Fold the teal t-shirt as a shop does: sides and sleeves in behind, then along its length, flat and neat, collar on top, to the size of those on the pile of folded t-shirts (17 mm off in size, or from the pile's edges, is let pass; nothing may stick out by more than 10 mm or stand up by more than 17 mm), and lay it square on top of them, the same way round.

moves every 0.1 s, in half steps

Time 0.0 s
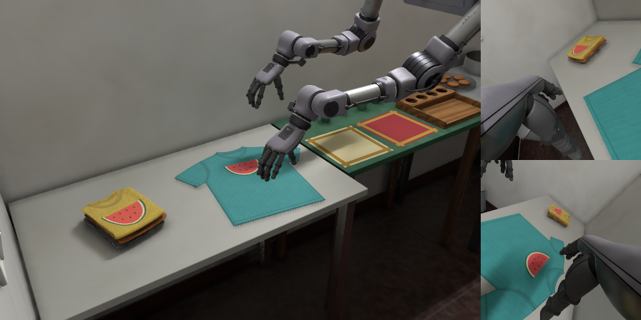C530 R524663628500600500416500446096t515488623i526605624m505606625r484606622l460602603e614620681 L527671527500600500584500554096t515512623i526395624m505394625r484394622l460398603e628608552

hold
B500502496
B501508487
B501517474
B502526461
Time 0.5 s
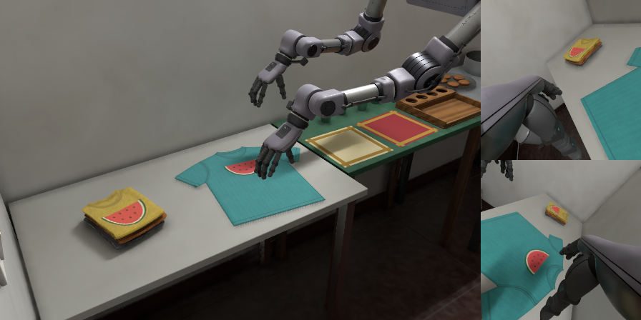C530 R527662631500600500413500451096t515488623i526605624m505606625r484606622l460602603e618620680 L525671530500600500587500549096t515512623i526395624m505394625r484394622l460398603e627608550

B503533449
B505538439
B506544430
B506547425
B506549422
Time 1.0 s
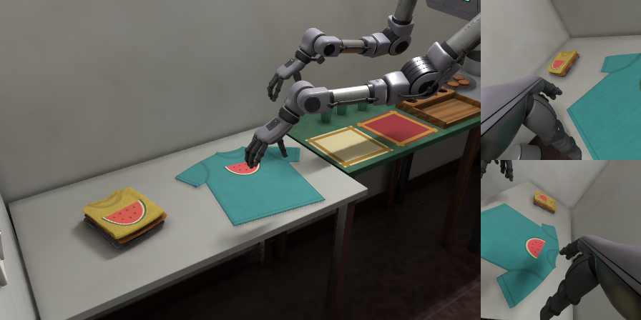C530 R544662641500600499404500473096t515488623i526605624m505606625r484606622l460602603e643620669 L519671544500600500596500528096t515512623i526395624m505394625r484394622l460398603e623608540

B506551419
B506549422
B506547425
B506543432
B505538440
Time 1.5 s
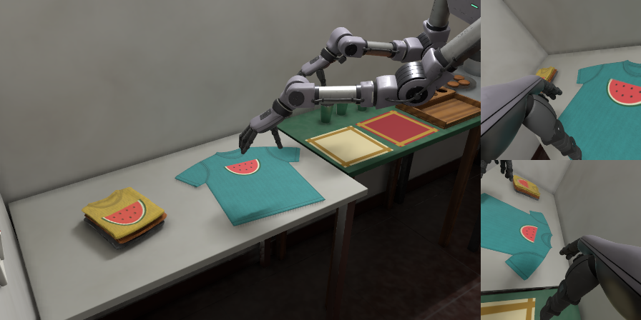C530 R566662648500600499400500499096t515488623i526605624m505606625r484606622l460602603e669620648 L515671561500600500600500501096t515512623i526395624m505394625r484394622l460398603e615608529

B503532448
B502524462
B501516475
B501508488
hold
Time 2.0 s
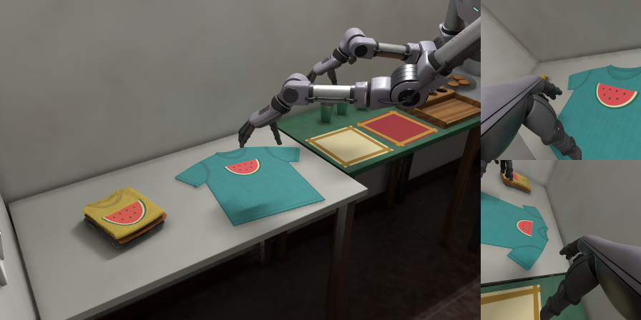C530 R575663649500600500400500509096t515488623i526605624m505606625r484606622l460602603e679620636 L515671567500600500600500491096t515512623i526395624m505394625r484394622l460398603e610608525

hold
hold
hold
hold
L498500498
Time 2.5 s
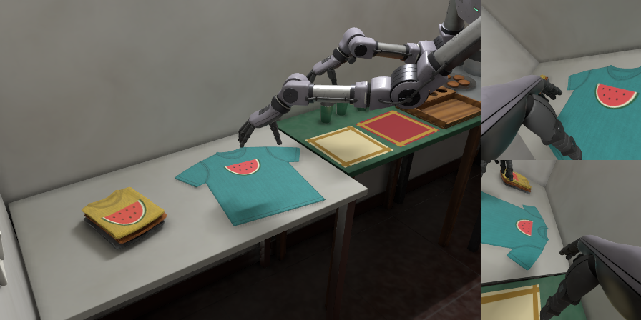C530 R575663649500600500400500509096t515488623i526605624m505606625r484606622l460602603e679620636 L515671567500600500600500491096t515512623i526395624m505394625r484394622l460398603e610608525

L491500493498500506500
L479498481495498512500
L466496470491498519500
L455490461490500525500
L447486453486502533500
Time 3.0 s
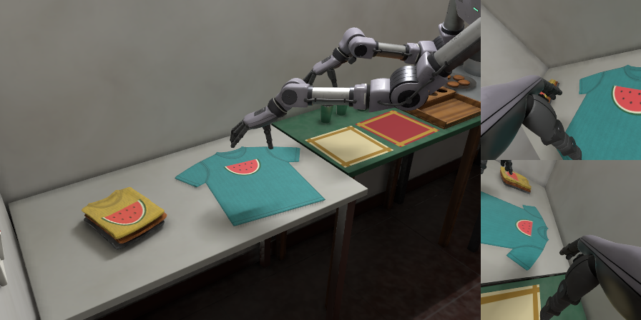C530 R575663649500600500400500509096t515488623i526605624m505606625r484606622l460602603e679620636 L507669560485599494598515491096t515512623i526395624m505394625r484394622l460398603e610608523

L438482446485502539500
L434474444483506543500
L432464442479512549500
L434458444477518552500
L441454450477524552500
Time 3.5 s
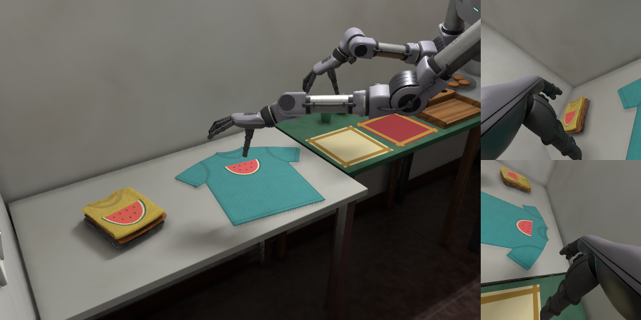C530 R575663649500600500400500509096t515488623i526605624m505606625r484606622l460602603e679620636 L489661546446582482583550476096t515512623i526395624m505394625r484394622l460398603e608609517

L449452459475532552500
L464454468473540550500
L479460481473548544500
L490458499476554538500
L499454520486558527500
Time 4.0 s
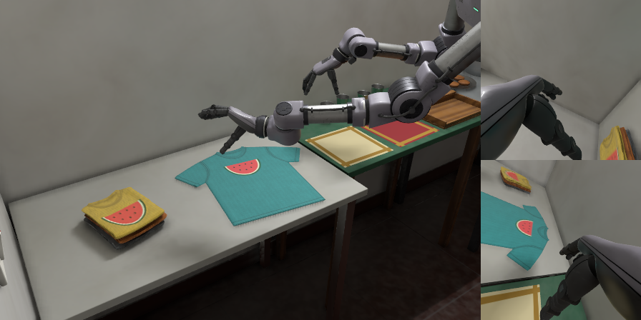C530 R575663649500600500400500509096t515488623i526605624m505606625r484606622l460602603e679620636 L480648542414550497540566437096t515512623i526395624m505394625r484394622l460398603e605609507

L506452538493560512500
L511458539496554498500
L516464535495548486500
L522476525492542474500
L522488507488532465500
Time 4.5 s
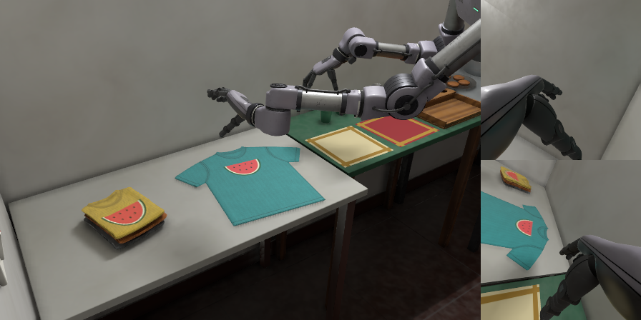C530 R575663649500600500400500509096t515488623i526605624m505606625r484606622l460602603e679620636 L485640551425559531515560422096t515512623i526395624m505394625r484394622l460398603e601607506

L523496490481524459500
L522502474477514455500
L521502461475504456500
L519500453475496458500
L517498449475488458500
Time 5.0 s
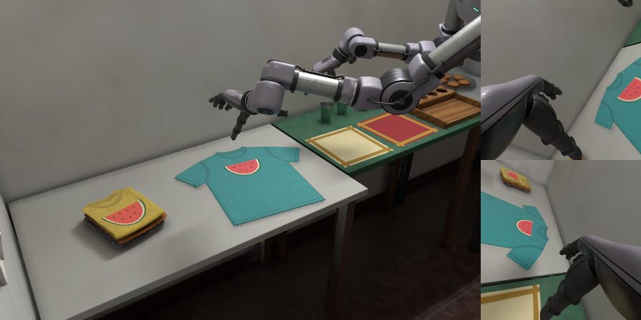C530 R575663649500600500400500509096t515488623i526605624m505606625r484606622l460602603e679620636 L492641542456587521527535411096t515512623i526395624m505394625r484394622l460398603e598604507

L515494447477482461500
L513490447480480467500
L513490449480480471500
L511490457482480477500
L508490467487482483500
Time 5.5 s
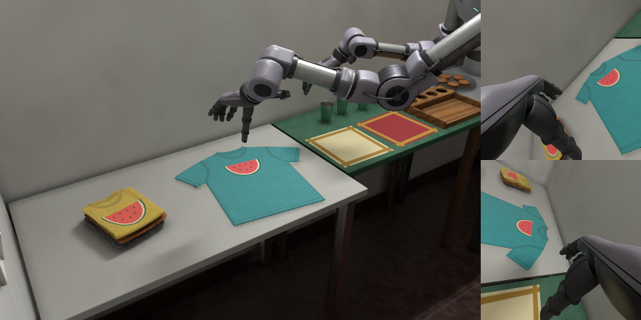C530 R575663649500600500400500509096t515488623i526605624m505606625r484606622l460602603e679620636 L496639529478598499549510414096t515512623i526395624m505394625r484394622l460398603e596601508

L507492478491488489500
L503494486494492494500
hold
hold
hold
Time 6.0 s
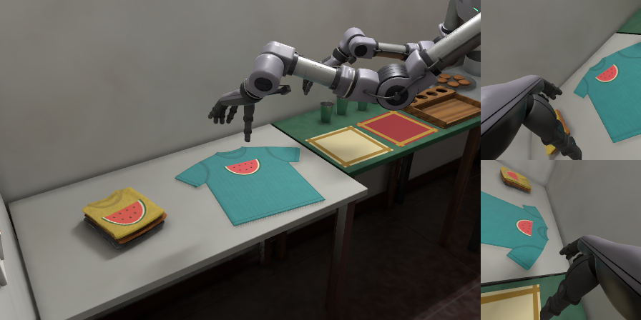C530 R575663649500600500400500509096t515488623i526605624m505606625r484606622l460602603e679620636 L497638526482598495554505416096t515512623i526395624m505394625r484394622l460398603e595601508

hold
hold
R498500500500500502500
R492502499502498506500
R486506497505496508500
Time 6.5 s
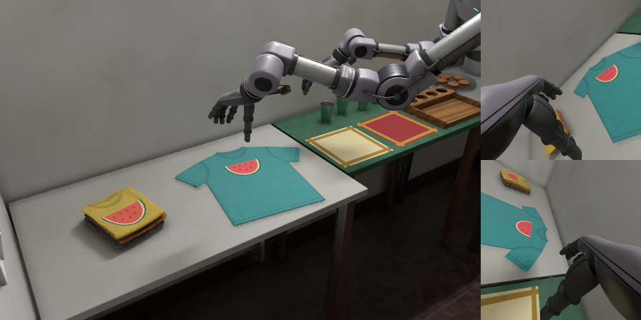C530 R574663649498600501400497508096t515488623i526605624m505606625r484606622l460602603e679620635 L497638526482598495554505416096t515512623i526395624m505394625r484394622l460398603e595601508

R480508495507494512500
R474508494509492517500
R469508492511490521500
R465508488514488523500
R461506487518488527500
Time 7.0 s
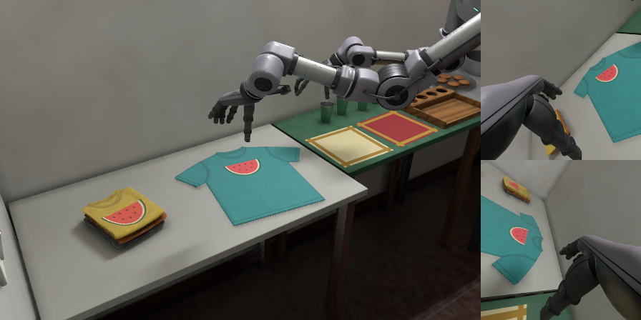C530 R565665647480598510402480499096t515488623i526605624m505606625r484606622l460602603e678622629 L497638526482598495554505416096t515512623i526395624m505394625r484394622l460398603e595601508

R459502485522490529500
R455494485524490532500
R449482483527490538500
R447472479529492540500
R450464469531490542500
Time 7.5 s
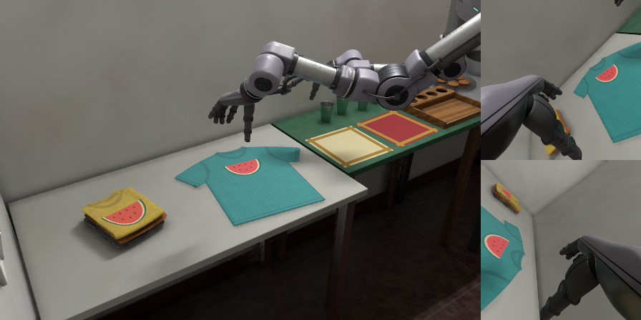C530 R551660643450582528413453483096t515488623i526605624m505606625r484606622l460602603e674625617 L497638526482598495554505416096t515512623i526395624m505394625r484394622l460398603e595601508

R451458455533488544500
R450446445533486548500
R451430431531484552500
R453402419530478556500
R462384404524470555500
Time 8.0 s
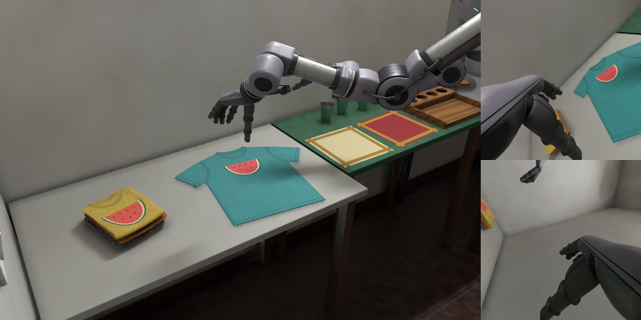C530 R538640626417542536445429455096t515488623i526605624m505606625r484606622l460602603e669626603 L497638526482598495554505416096t515512623i526395624m505394625r484394622l460398603e595601508

R471372392517460549500
R484382377517452541500
R497406368516446531500
R509430359517440521500
R518456352521434511500
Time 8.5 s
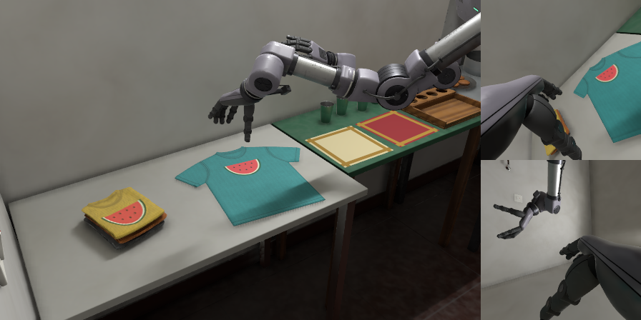C530 R536613591401511498493429430096t515488623i526606624m505606625r484606622l460602603e662626597 L497638526482598495554505416096t515512623i526395624m505394625r484394622l460398603e595601508

R529482356524434500500
R537506365525436490500
R542526381527440480500
R544542407530448472500
R542550431532458466500
